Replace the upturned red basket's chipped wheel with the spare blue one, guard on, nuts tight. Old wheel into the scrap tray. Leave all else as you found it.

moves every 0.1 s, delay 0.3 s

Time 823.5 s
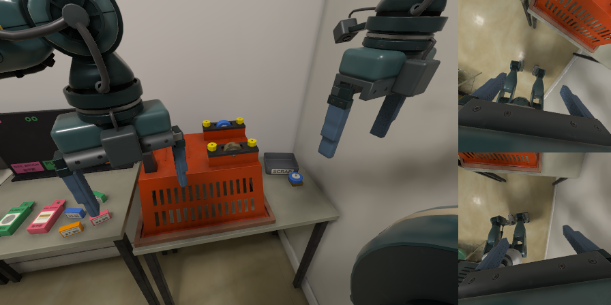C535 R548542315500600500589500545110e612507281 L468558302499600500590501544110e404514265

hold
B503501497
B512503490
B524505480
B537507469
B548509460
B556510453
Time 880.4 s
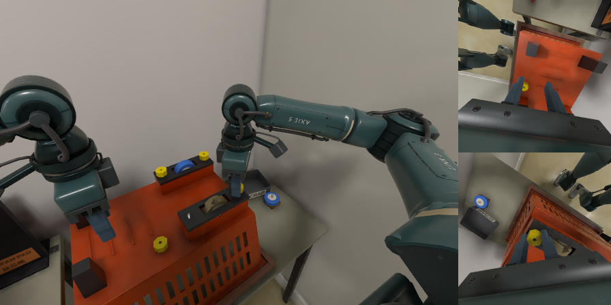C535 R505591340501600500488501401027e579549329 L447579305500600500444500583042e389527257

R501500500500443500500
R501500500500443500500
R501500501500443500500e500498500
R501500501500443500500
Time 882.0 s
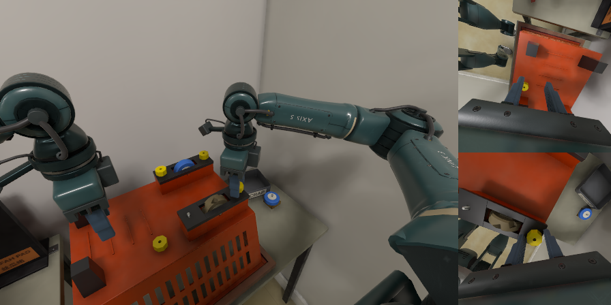C535 R506590340500600501531500595037e579548329 L447579305500600500444500583042e389527257

R500500500500546499500
R500500500500557500500
R500500499500557500500
R500500499500557500500
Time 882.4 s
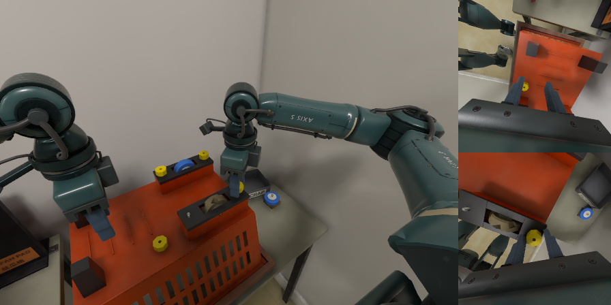C535 R506590340500600500541500591037e579548329 L447579305500600500444500583042e389527257

R500500500500557500500
R500500500500557500500
R500500500499558500500e500497500
R500500500499557500500
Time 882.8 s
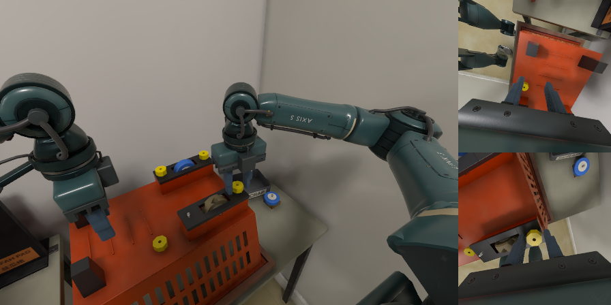C535 R506590339500600501591500542037e579548329 L447579305500600500444500583042e389527257

R500500500500557500500
R500500500500557499500
R500500500500558499500
R500500500500557500500
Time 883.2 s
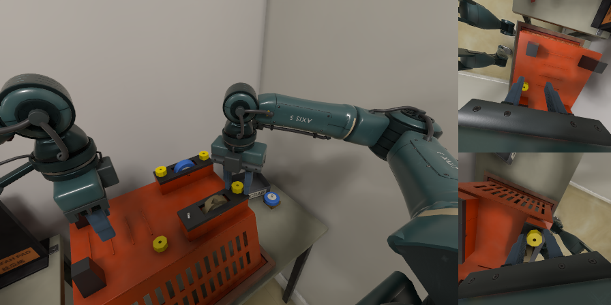C535 R506590340500600500589500454037e579548329 L447579305500600500444500583042e389527257

R500500500500557500500
R500500500500557500500e500496500
R500500500500558499500
R500499500500558499500
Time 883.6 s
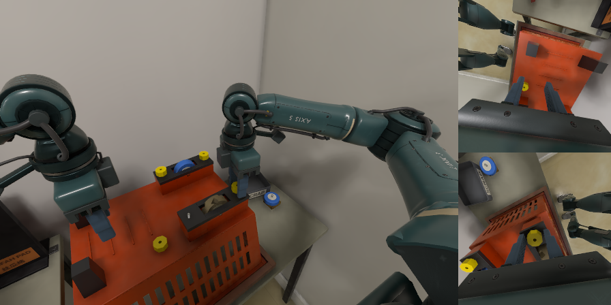C535 R506590339500600500527500404037e579549329 L447579305500600500444500583042e389527257

R500500499500557500500
R500500500500557500500
R500500500500557500500
R500500500500558500500
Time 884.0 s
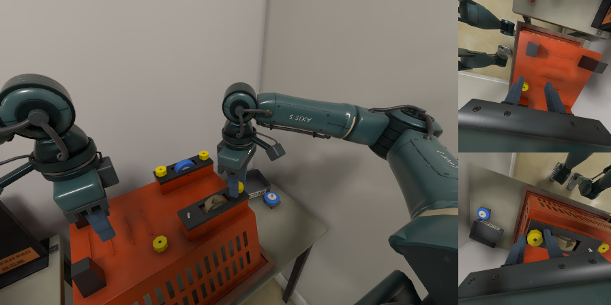C535 R506590340501600500457500410037e579548329 L447579305500600500444500583042e389527257

R500500500500557499500
R500500500500557499500
R500500500500554500500e499496500
R500500500500534500500
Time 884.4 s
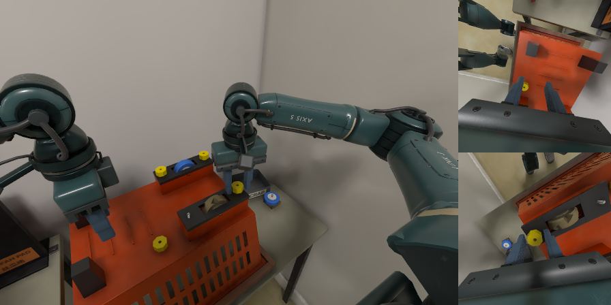C535 R506590339500600500402500480037e579548329 L447579305500600500444500583042e389527257

R500500500500513500500
hold
R500500500500500500487
hold
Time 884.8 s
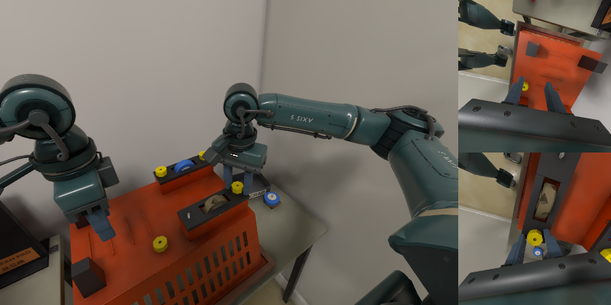C535 R506590339500600500412500547037e579548329 L447579305500600500444500583042e389527257

hold
hold
R500500500500496500500
R501500500500478500500
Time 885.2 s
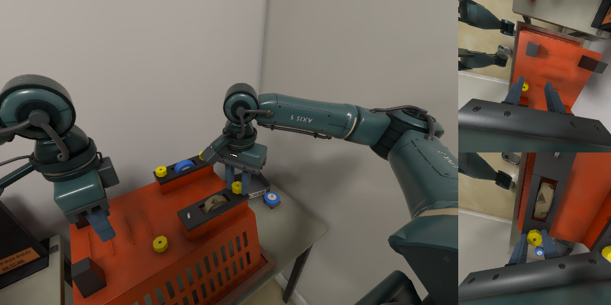C535 R505590339500600500413500549027e579548329 L447579305500600500444500583042e389527257

R501500500500458500500
R501500500500447500500
R500500500500445500500
R500500500500445500500
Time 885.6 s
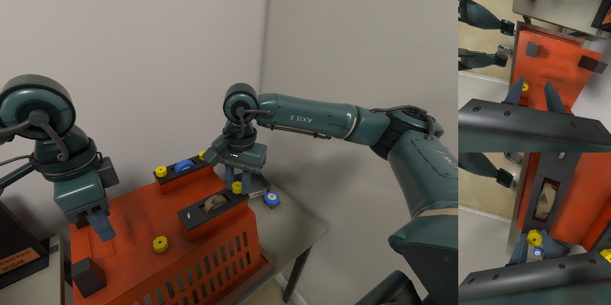C535 R505590339500600500410500544027e579548329 L447579305500600500444500583042e389527257

R501500500500445501500
R501500500500444501500
R501500500500444500500
R500500500500444500500e501498500
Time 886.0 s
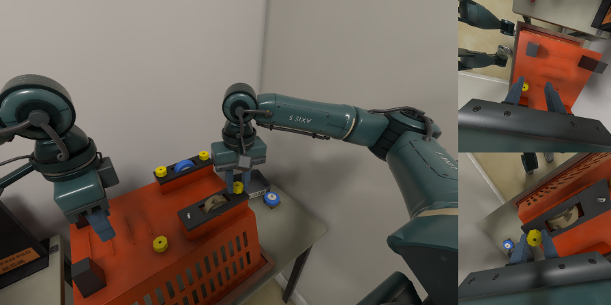C535 R505590339500600500407500463027e579549329 L447579305500600500444500583042e389527257

R500500500500445501500
R501500500500444501500
R501500500500444500500
R501500500500444500500
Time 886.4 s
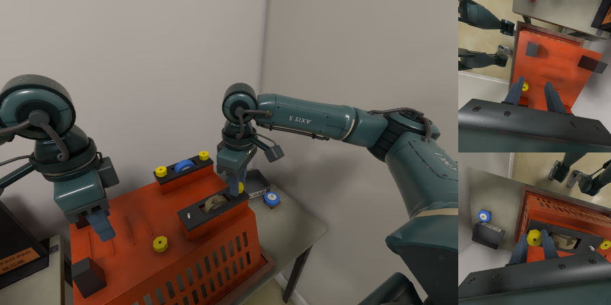C535 R506590339501600500461500408027e578549329 L447579305500600500444500583042e389527257

R500500500500445501500
R500500500500444500500
R500500500500444500500e501498500
R501500500500445501500
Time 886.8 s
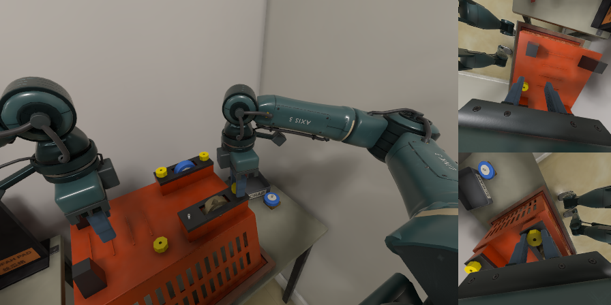C535 R506591339501600500529500404027e579549329 L447580305500600500444500583042e389528257

R501500500500445500500
R501500500500445500500
R500500500500445500500
R500500500500444500500
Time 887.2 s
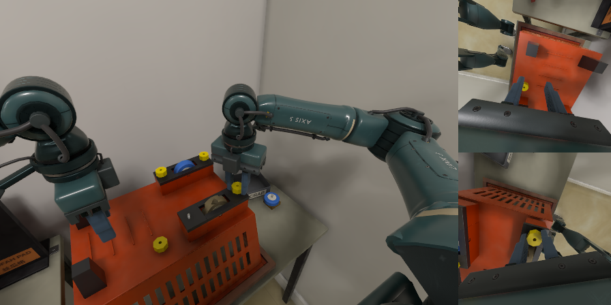C535 R506590339500600501593500463027e579549329 L447579305500600500444500583042e389528257

R500500500500444500500
R501500500499444500500e500498500
R500499500499447501500
R500498500500459501500
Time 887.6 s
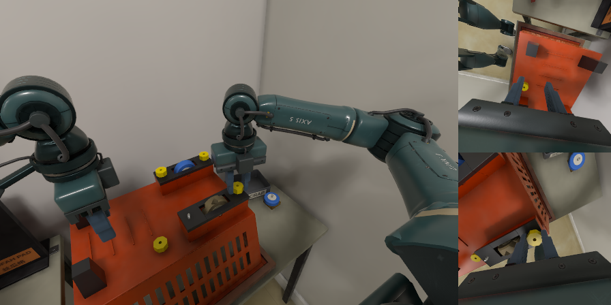C535 R505590339500600501592500540027e579549329 L447579305500600500444500583042e389527257

R500498500500473500500
R500499500500487500500
R500499500500495500500
hold
